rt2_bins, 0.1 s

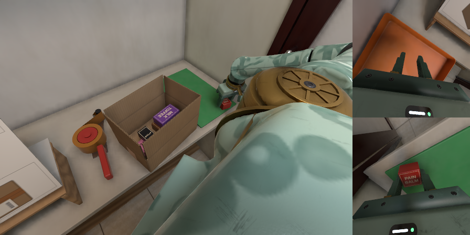R 199 -628 29, 12 -10 -99, 58 81 -1, 45. L 390 459 184, 43 -1 -90, 0 -100 1, 32. Base. Head -57 50. Camera 108 -65 548, 34 -54 -77, -84 -54 0

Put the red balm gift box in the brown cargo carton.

0 128 128 128 128 128 128 165 128 128 128 128 128 128 181 128 128 128 128 128
